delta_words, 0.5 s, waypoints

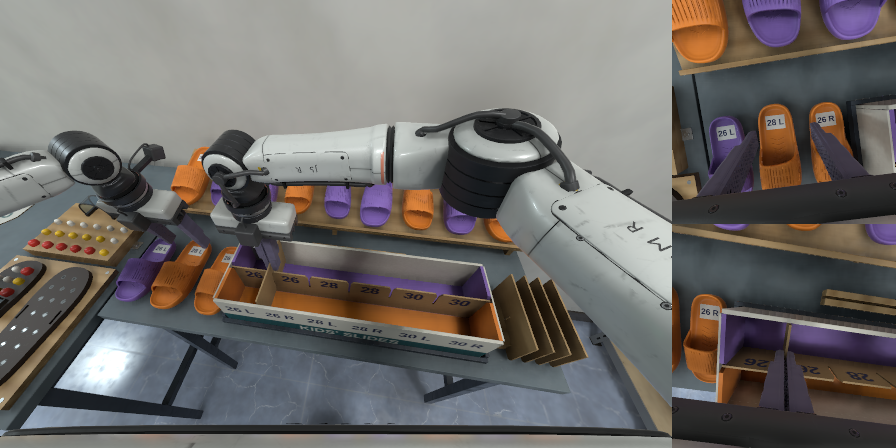R -134 455 274, 0 100 -1, 99 0 -15, 2. L -348 463 341, 3 99 17, 99 0 -15, 77. Base. Head 0 50. Camera 551, 0 77 64, 100 0 0

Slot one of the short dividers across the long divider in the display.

R right 1 down 17 tipaway 0 open 15 L right 0 B500500500 E500500
